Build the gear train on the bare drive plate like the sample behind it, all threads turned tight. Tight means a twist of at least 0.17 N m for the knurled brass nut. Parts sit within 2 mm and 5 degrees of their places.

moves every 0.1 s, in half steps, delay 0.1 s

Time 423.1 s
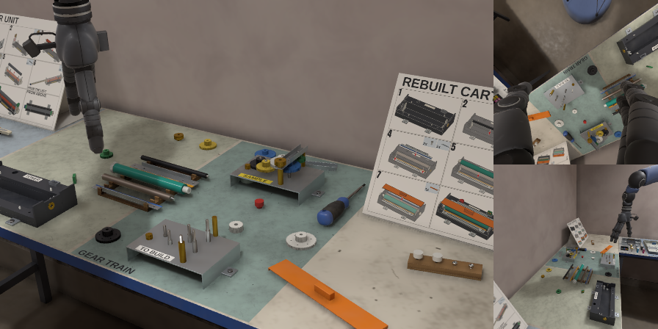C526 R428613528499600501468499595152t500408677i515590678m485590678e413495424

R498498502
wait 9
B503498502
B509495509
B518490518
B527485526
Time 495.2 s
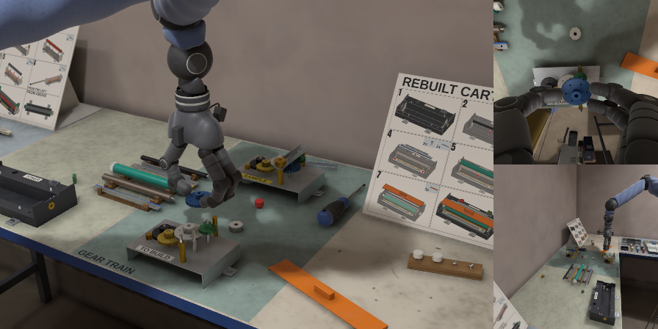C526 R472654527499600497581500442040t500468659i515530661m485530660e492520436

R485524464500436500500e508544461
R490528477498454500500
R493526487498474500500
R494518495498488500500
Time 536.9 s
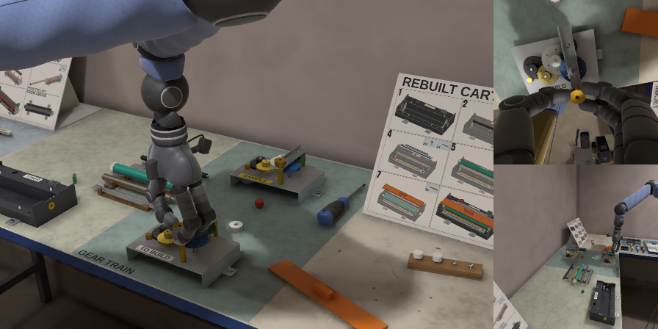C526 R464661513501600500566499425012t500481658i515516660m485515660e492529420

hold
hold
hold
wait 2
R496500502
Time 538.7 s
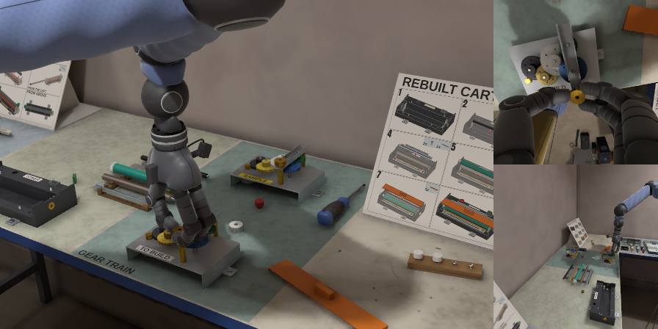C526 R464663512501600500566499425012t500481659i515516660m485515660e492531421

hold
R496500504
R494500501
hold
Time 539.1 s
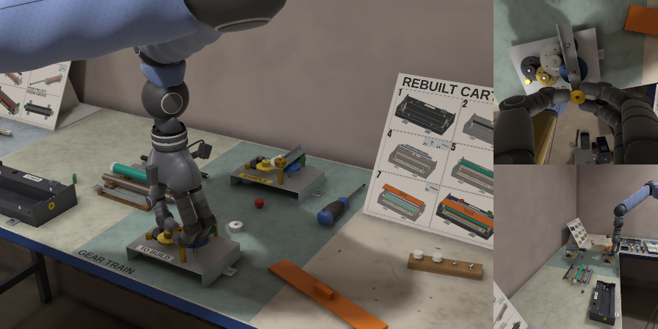C526 R464664513501600500566499425012t500482659i515516660m485515660e493531421

R496500500
hold
hold
hold
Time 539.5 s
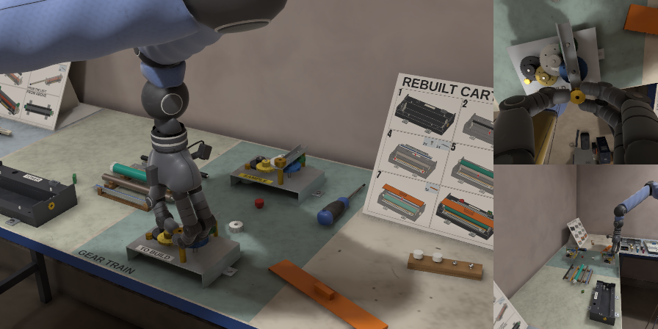C526 R464664512501600500566499425012t500482659i515516660m485515660e493531421

Rt500504498i500495498m500496498
R496498502500498500500t500501499i500498499m500499499
Rt500499500i500501500m500501500
R496496500500498500500t500498500i500502500m500502500
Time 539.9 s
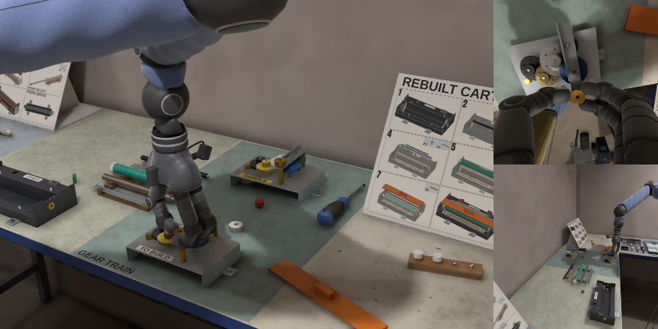C526 R464664512500600500567500425012t500481659i515516660m485516660e493531421

R496494500500498500500t500497500i500503500m500503500
R498490500500498500500t500496500i500503499m500503499
R498488500500498500500i500503499m500503500
R498486498500498500500m500503500
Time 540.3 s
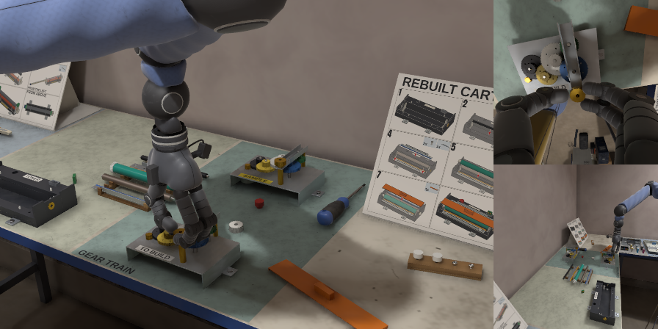C526 R464664512500600500568500426019t500478659i515520660m485519660e492531420

R498488500500496500500i500501500
R498492500
hold
R498496502500492498500
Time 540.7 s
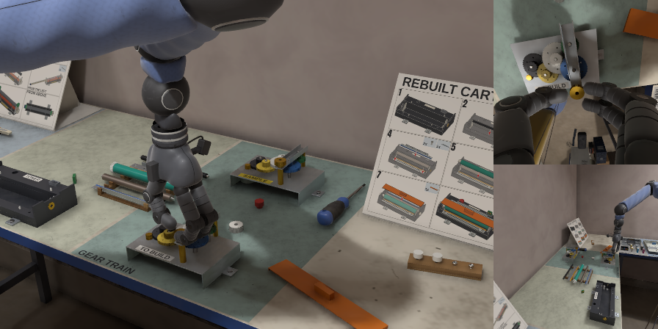C526 R464662512500600500569500428023t500476659i515522659m485522660e492530419

R498496502500462498500
R498496500500430500500e496496496
R496498500500416500500
R496498500500414500500
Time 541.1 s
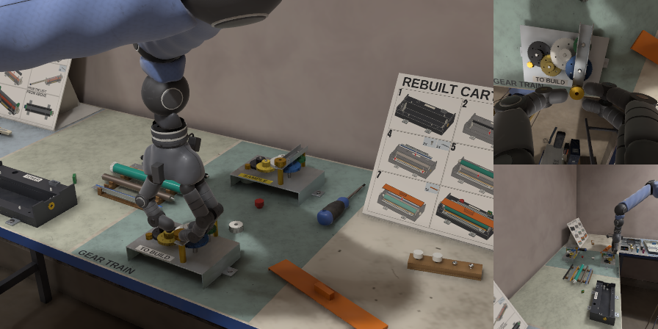C526 R464661512500600500590500457023t500476659i515522659m485522660e492530419

R498498500498414500500e500498498
R498498500498420500500
R496498502500450500500
R496498502500482500500
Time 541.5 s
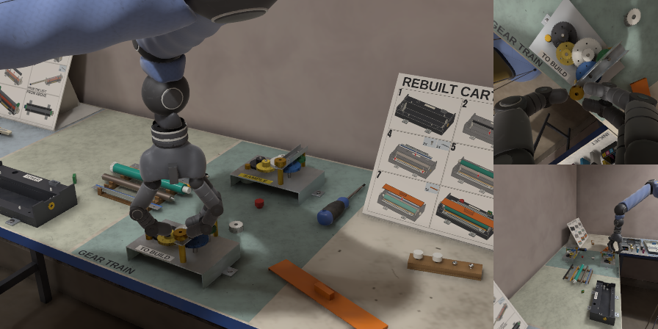C526 R464662512500600500599500512023t500476659i515522659m485522660e492529420

hold
hold
Rt500506500i500496501m500495500
R498496500500502500500
R498498500500504500500t500505500i500495500m500495500
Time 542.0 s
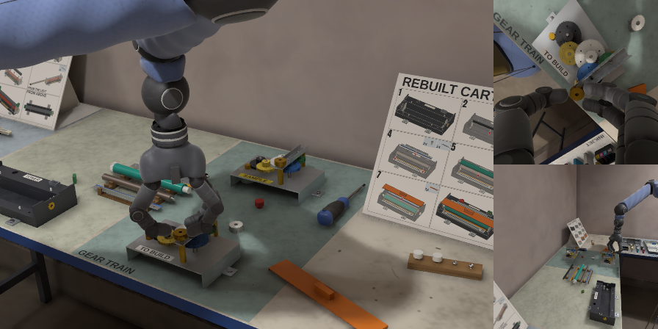C526 R464662512500600500598500519021t500477659i515521660m485521660e492529420

Rt500503500i500495500m500495500
R498498502500502498500t500498500i500495500m500495500
R498498502500502498500i500498500m500500499
R496500502500502500500t500502498i500498498m500498498
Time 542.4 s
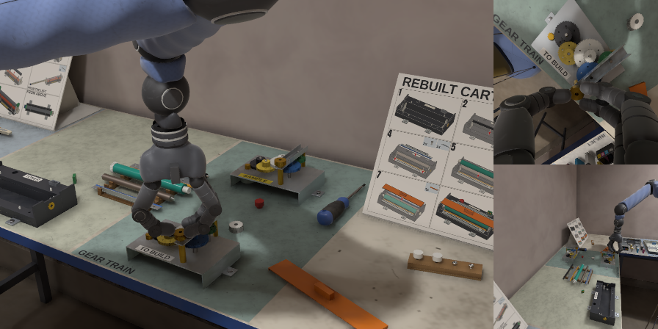C526 R464662512500600500598500517012t500481659i515516661m485516661e492529420

R496500502500502500500t500506497i500496497m500495497
R496498500500502500500t500509495i500493496m500492496
R496498500500510500500t500508496
R496498500500542500500t500509496e499502494
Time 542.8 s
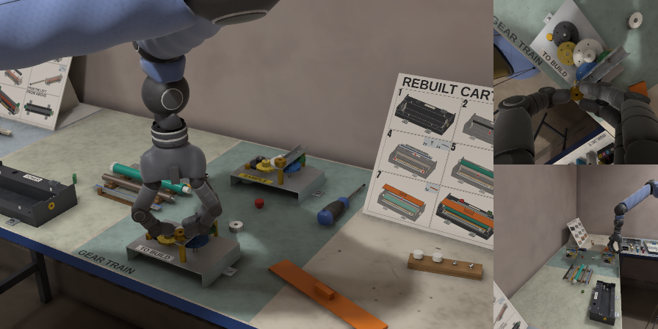C526 R465662512500600500599500516012t500481658i515515660m485516660e492529420

R496498502500576500500
R496498502500592500500
R496498500502596500500m500491496e499512490
R496498500500598500500
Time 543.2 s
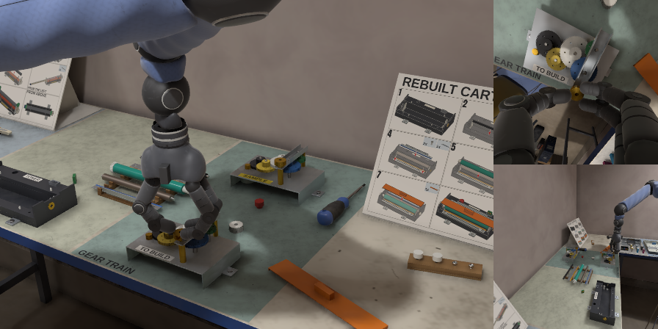C526 R464662512500600500597500477012t500482658i515515660m485517660e492530420

R496498500500598500500e501510492
R496498500500596498500
R494498499500596498500e501510492
R494498499500596500500
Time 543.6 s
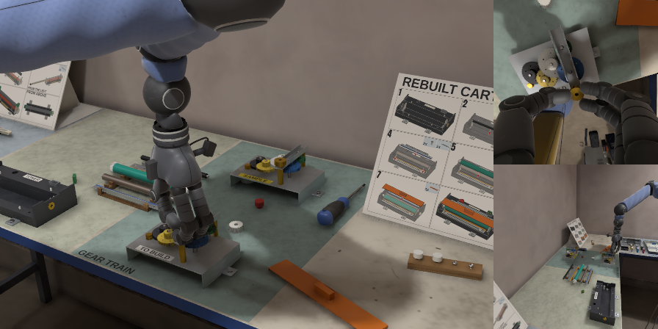C526 R465662512500600500550500413012t500482658i515515660m485517660e492531419

R494498499500598500500e501510490
R494498499500598500500
R492498499500596500500e501510490
R492498499500596500500e499504492
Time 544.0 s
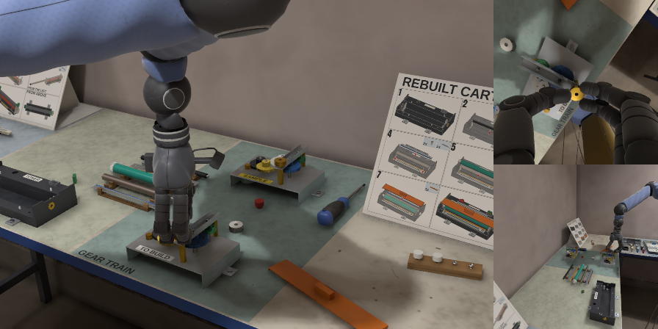C526 R465662512500600500479500402012t500482658i515515660m485517660e492532419

R492498499500598498500e501510492
R492498501500596498500e503514492
R492498501500596500500e501508494
R492498501500598500500e501508494
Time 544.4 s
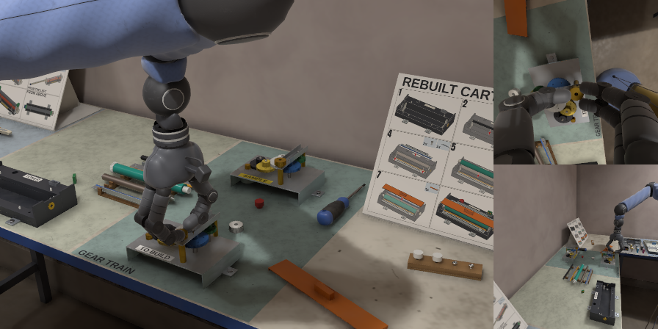C526 R465662512501600500420500440012t500481659i515515660m485516660e492533418

R492498503500596500500e501508492
R494498503500596500500e503512492
R494498503500596500500e503514492
R494498503500598500500e501506494
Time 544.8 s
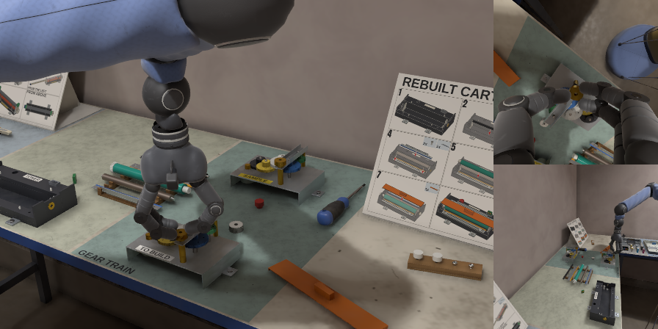C526 R465662512501600500400501509012t500481659i515515660m485516660e492535418

R494498503502596500500
R494498503502594500500
R494498503500596500500e503510494
R494498503500596500500
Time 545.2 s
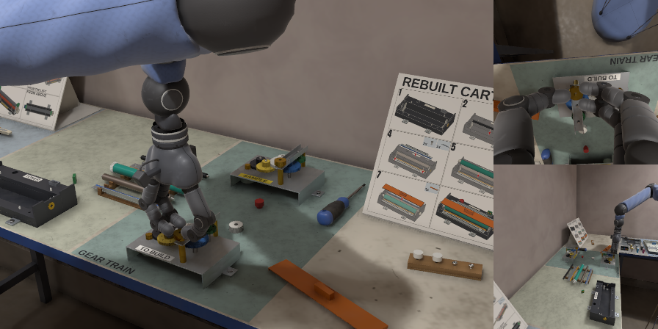C526 R465662512501600500426501567012t500480659i515514660m485515660e493536417

R493498505502596500500e499506492
R496498504502596500500
R496498504502596500500e499508492
R496498504500596500500
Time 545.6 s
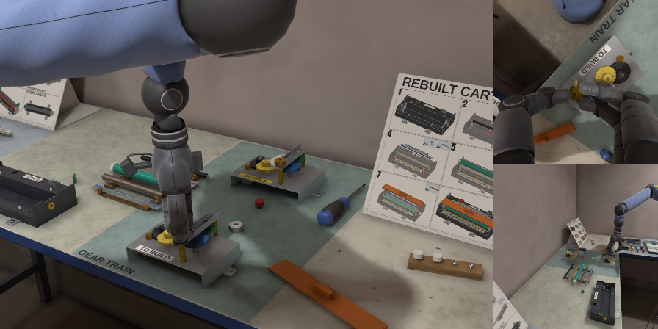C526 R465662512501600500488500599012t500480659i515514660m485515660e493537417

R496498504502596500500
R496498504502596500500e499510488
R496498504502594500500
R496498504500564500500
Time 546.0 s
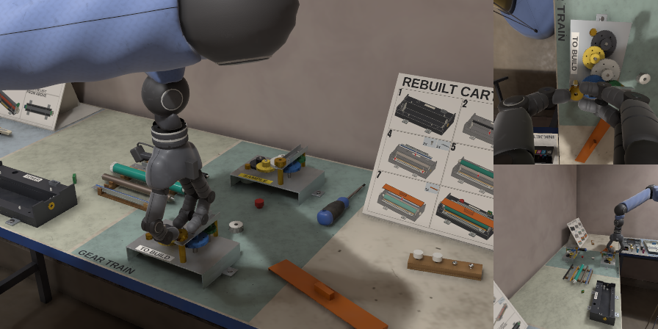C526 R465662512500600500564500577012t500481659i515514660m485516660e493538417

R496496504500526500500
hold
hold
R498496500500500500500
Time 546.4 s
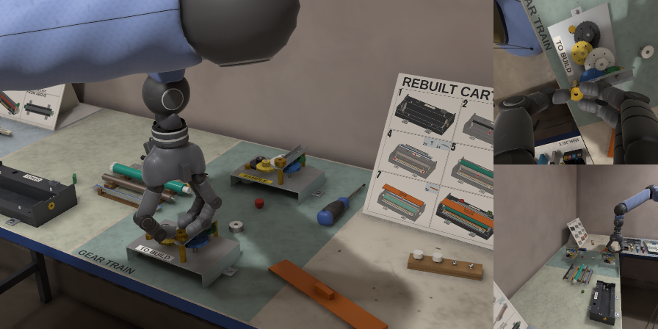C526 R465662512500600499584500555012t500481659i515515660m485516660e493539417

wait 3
R496496502t500507497i500495498m500494497
R496496504500498500500t500502499i500499499m500498499
R496496504502496500500t500499500i500501500m500501500
R496496504502490498500t500497500i500503500m500502500
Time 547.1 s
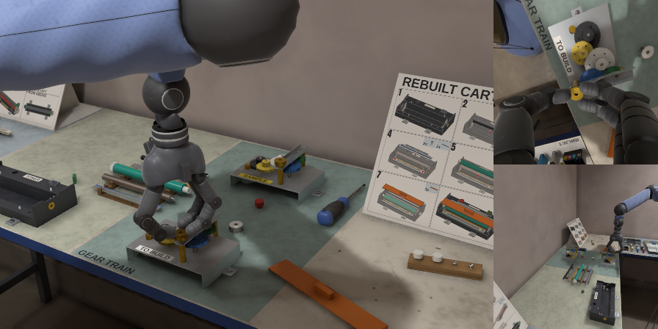C526 R465662512500600499583500555012t500481659i515515660m485516660e493539417

R496494502500460498500t500496500i500504500m500504500
R496496502498426500500t500495500i500506500m500506500e500500498
R498498500498410500500t500498500i500505500
R498498500500406500500e497496494
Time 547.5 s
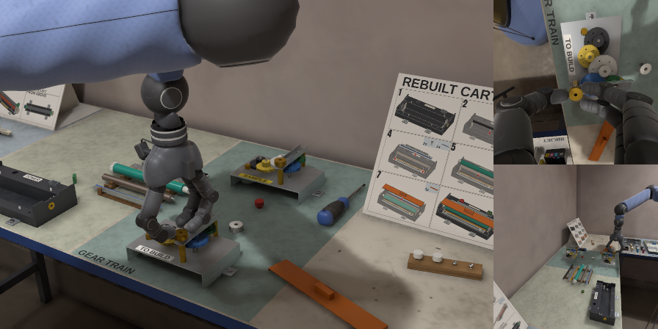C526 R464661512500600500563500578020t500477659i515519660m485520661e493539417

R498498500500406500500
R496496500500408500500e496496496
R496498500500408500500
R498498502500406500500
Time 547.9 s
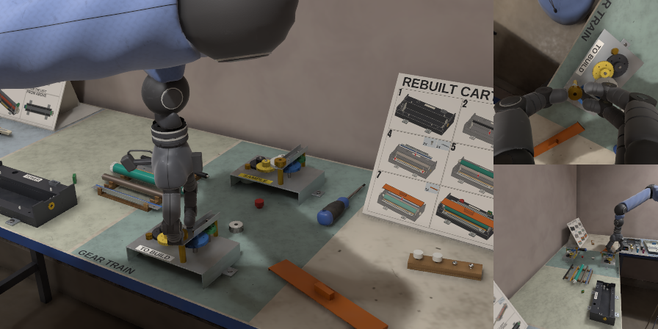C526 R465662512500600500505500600024t500476659i515522660m485523661e493537417

R498496502498406500500e500496498
R498496500498408500500
R498496502500406498500e498496496
R496498500500406498500
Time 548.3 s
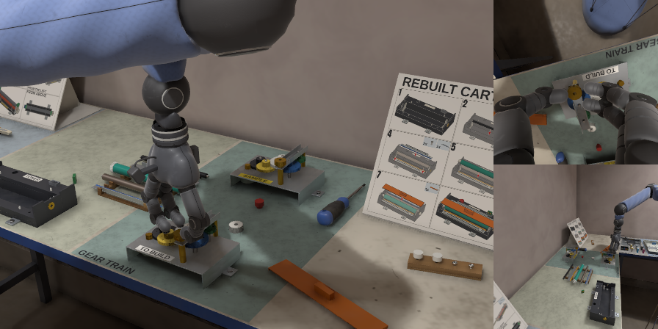C526 R464661512500600500432500573024t500476659i515522660m485523661e493536417

R496498500500406500500e498498496
R498498500500408500500
R498496502500408500500
R496498500498406500500e500498498
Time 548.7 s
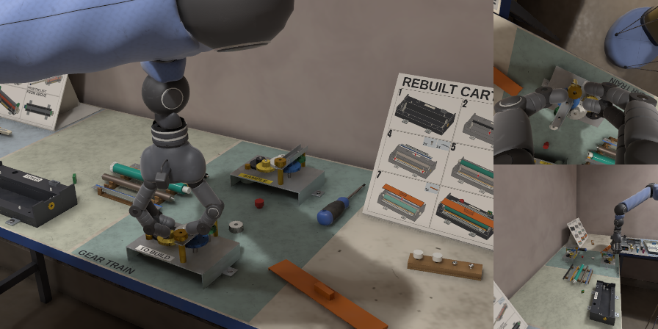C526 R465661512500600500401500511024t500476659i515522660m485523661e493535417

R498498500498406500500
R498498502500408500500e498496496
R496498502500408500500
R496496500500406498500e499498494
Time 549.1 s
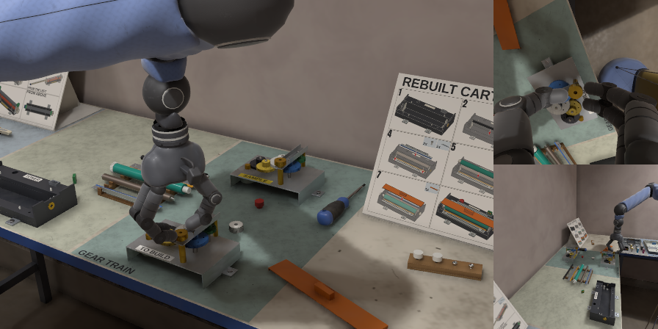C526 R465662512500600500417500444024t500476659i515522660m485523661e493534418

R498496500500406498500
R498496500500408500500e497498494
R498498500500408500500
R498498500500408500500e498500496
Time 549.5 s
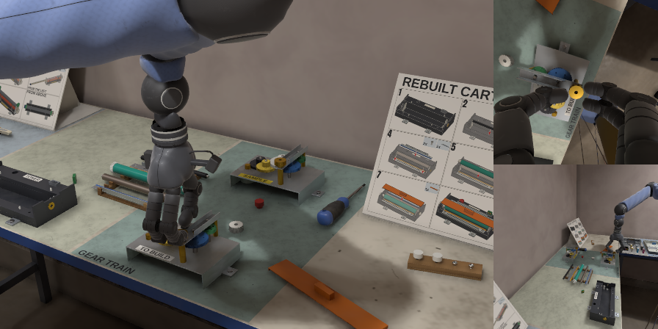C526 R464662512500600500474500403024t500476659i515522660m485523661e492533418

R496496500500408500500
R496496502500406500500e498498498
R496498500500406500500
R498496502500406500500e496494498
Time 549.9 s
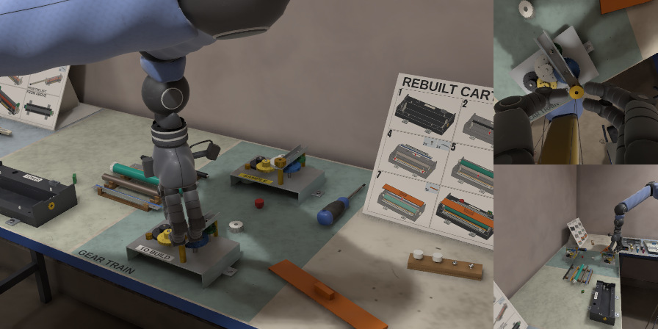C526 R464662512500600500544500410024t500476659i515522660m485523661e492532419

R498498500500408500500
R498498500500408500500
R498496500500408498500e498500498
R498496500500408498500
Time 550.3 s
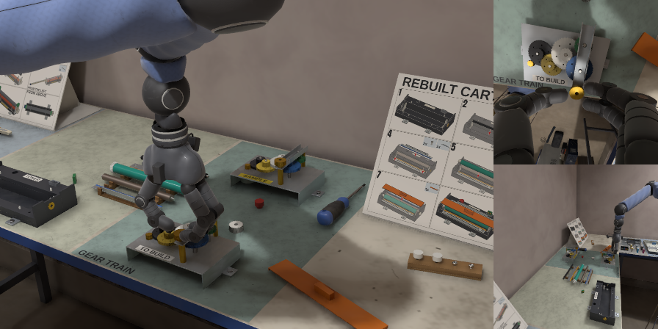C526 R464662512500600500592500460024t500476659i515522660m485523661e492531419

R496496502498412500500e500494500
R496498502498446500500
R498498502500482500500
hold
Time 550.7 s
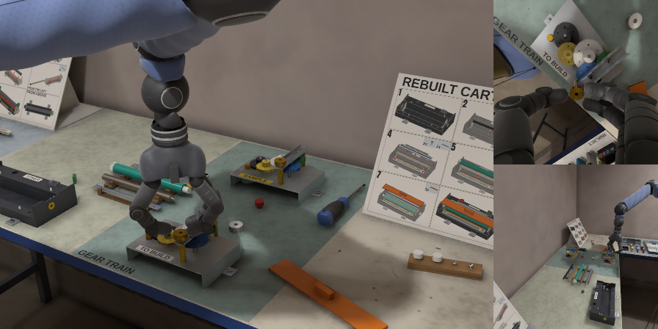C526 R464661512500600500598500518024t500476659i515522660m485523661e492529420

hold
R496498500500502500500t500506500i500495500m500495500
Rt500507500m500494500
R498498500500502500500i500495500
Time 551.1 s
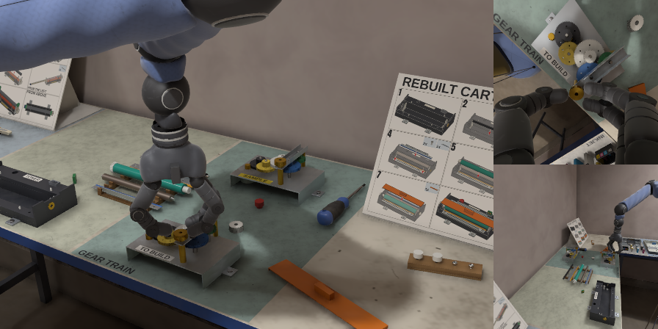C526 R464662512500600500598500519021t500478659i515521660m485522661e492530420

R498498500500504500500t500503500i500494500m500494500
Rt500498500i500495500m500494500
R498498500500502498500t500498499i500494499m500499499
R496500500i500494499
